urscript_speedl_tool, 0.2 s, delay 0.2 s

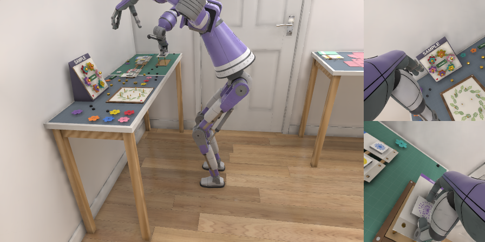R -171 482 1954, -3 100 1, 18 -1 98, 22, tips 16 21 107, 17 72 108, 6 45 63, -10 43 56. L -268 166 1286, 0 100 0, 99 0 -16, 96, tips 15 12 123, 21 -106 124, 4 -106 125, -13 -107 122. Base. Camera 1346, -2 48 88, 100 5 0

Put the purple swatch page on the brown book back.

speedl(in_tool([-0.004, 0.005, 0.010, 0.00, 0.00, 0.00]), a=5) # right
rq_move(236) # right
set_thumb([0.000, 0.000, 0.000]) # right
set_index([0.000, 0.000, 0.000]) # right
set_middle([0.000, 0.000, 0.000]) # right
set_ring([0.000, 0.000, 0.000]) # right
speedl(in_tool([0.000, 0.000, 0.000, 0.00, 0.00, 0.00]), a=5) # left
rq_move(0) # left
set_thumb([0.000, 0.000, 0.000]) # left
set_index([0.000, 0.000, 0.000]) # left
set_middle([0.000, 0.000, 0.000]) # left
set_ring([0.000, 0.000, 0.000]) # left
set_base([0.000, 0.000, 0.00])
